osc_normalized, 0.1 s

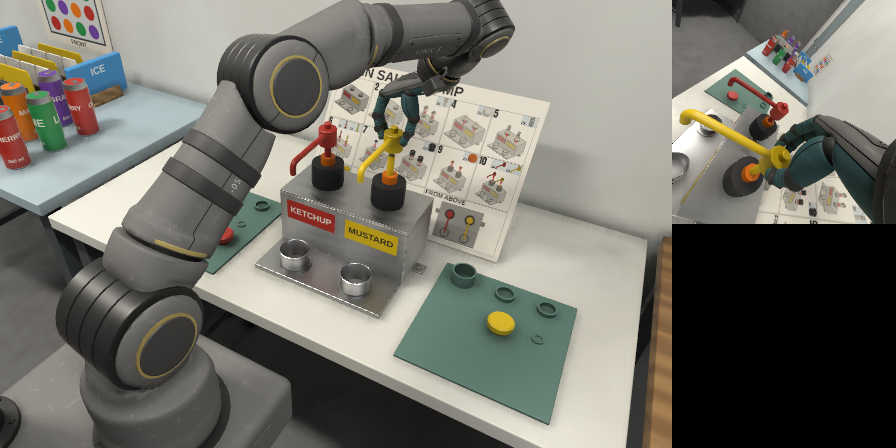R 547 -52 246, -4 1 -100, 26 96 0, 25, tips 13 20 104, 20 58 105, 5 58 105. Base. Camera -136 -322 616, 70 38 -60, 49 -87 2

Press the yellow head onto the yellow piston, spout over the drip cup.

[0.000, 0.000, -0.016, 0.000, 0.000, 0.000, 0.75, 0.000, 0.000, 0.000, 0.000, 0.000, 0.000, 0.000, 0.000, 0.000, 0.000, 0.000, 0.000]
